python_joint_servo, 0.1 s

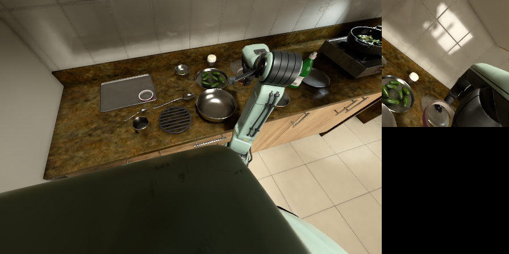R joints -53 38 131 15 -111 -13, 372 494 1143, 24 33 -91, 19 91 37, 38, tips 19 16 149, 19 94 150, 8 53 80, -13 50 71. Torso joints 560. Base. Head 76 58. Camera 46 67 1526, 13 51 -85, 97 -24 0
arm.servo_j([-0.918, 0.671, 2.295, 0.261, -1.930, -0.236])
arm.gripper.move(0.038)
arm.move_thumb(0.019, 0.016, 0.149)
arm.move_index(0.019, 0.094, 0.150)
arm.move_middle(0.008, 0.053, 0.080)
arm.move_ring(-0.013, 0.050, 0.071)
torso.move(0.560)
base.move(0.000, 0.000, 0.000)
head.move(1.328, 1.012)

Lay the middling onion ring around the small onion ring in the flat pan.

arm.servo_j([-0.916, 0.671, 2.294, 0.263, -1.929, -0.235])
arm.gripper.move(0.024)
arm.move_thumb(0.020, 0.020, 0.149)
arm.move_index(0.020, 0.089, 0.149)
base.move(0.020, 0.000, 0.002)
